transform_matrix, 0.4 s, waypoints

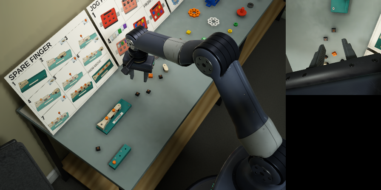R 611 -140 117, 0 0 -100, 96 28 0, 44. Base. Camera 195 517 1177, 28 -47 -84, -86 -52 0
matrix: -0.283 0.959 0.003 0.611 0.959 0.283 -0.004 -0.140 -0.004 0.002 -1.000 0.117; gripper: 0.044
base: 0.000 0.000 0.000

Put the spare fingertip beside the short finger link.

matrix: -0.596 0.803 0.002 0.582 0.803 0.596 -0.009 -0.267 -0.008 -0.004 -1.000 0.103
